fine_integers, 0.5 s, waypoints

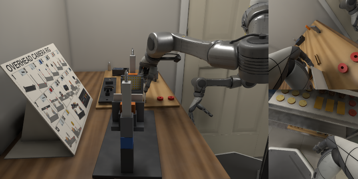R 300 -20 556, -62 1 -78, 73 36 -58, 104, tips 9 -10 133, 25 112 135, 7 113 135, -11 113 131. L 450 442 883, 19 12 -98, -64 77 -3, 45, tips 11 -6 134, 17 -88 136, 7 -47 70, -11 -45 62. Base. Camera 7 1220 1177, 51 -79 -33, -84 -54 0
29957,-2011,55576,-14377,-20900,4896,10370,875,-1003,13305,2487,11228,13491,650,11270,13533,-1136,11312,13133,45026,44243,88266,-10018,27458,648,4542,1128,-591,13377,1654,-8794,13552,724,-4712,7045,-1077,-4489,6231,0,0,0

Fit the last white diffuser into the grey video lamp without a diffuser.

30000,-2033,55574,-14375,-20899,4894,10370,876,-994,13308,2491,11222,13493,654,11266,13535,-1140,11305,13136,44852,44933,94485,-10131,27393,672,3087,1221,-2945,13278,1830,-6502,13236,723,-4813,6751,-1075,-4511,6125,7,-9,-7
